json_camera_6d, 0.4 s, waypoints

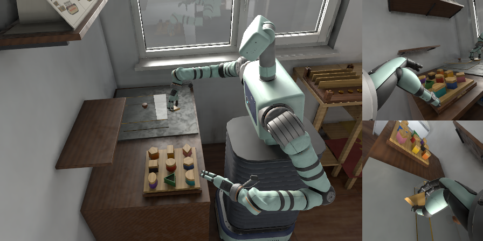R -42 -75 1540, 5 77 63, -53 56 -64, 31, tips 14 18 104, 22 62 105, 4 61 105. L 131 234 1037, -27 3 96, 87 43 23, 81, tips 13 10 103, 18 -89 104, 3 -90 105. Base. Camera 1005, -6 -77 -63
{"right": {"position": [-0.042, -0.075, 1.540], "rotation": [0.847, 0.302, -0.438, -0.529, 0.560, -0.637], "gripper": 0.031, "thumb": [0.014, 0.018, 0.104], "index": [0.022, 0.062, 0.105], "middle": [0.004, 0.061, 0.105]}, "left": {"position": [0.131, 0.234, 1.037], "rotation": [0.410, -0.900, 0.145, 0.871, 0.434, 0.229], "gripper": 0.081, "thumb": [0.013, 0.010, 0.103], "index": [0.018, -0.089, 0.104], "middle": [0.003, -0.090, 0.105]}, "base": [0.000, 0.000, 0.000]}

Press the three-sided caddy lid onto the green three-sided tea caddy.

{"right": {"position": [-0.049, -0.030, 1.435], "rotation": [0.978, 0.088, -0.190, -0.203, 0.627, -0.752], "gripper": 0.016, "thumb": [0.015, 0.043, 0.096], "index": [0.018, 0.045, 0.101], "middle": [0.006, 0.048, 0.101]}, "left": {"position": [0.131, 0.234, 1.037], "rotation": [0.410, -0.901, 0.144, 0.872, 0.433, 0.229], "gripper": 0.081, "thumb": [0.013, 0.010, 0.103], "index": [0.018, -0.089, 0.104], "middle": [0.003, -0.089, 0.105]}, "base": [0.000, 0.000, 0.000]}
